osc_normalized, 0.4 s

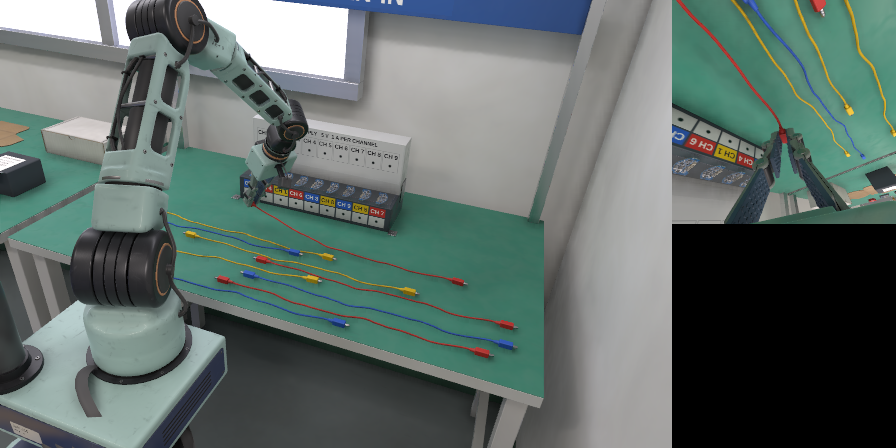R 591 109 84, 22 46 -86, -90 44 0, 11. Base. Camera -407 -434 674, 82 26 -50, 34 -94 6

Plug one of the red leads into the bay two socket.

[0.047, 0.046, 0.060, 0.002, -0.002, -0.452, 1.00, 0.000, 0.000, 0.000]
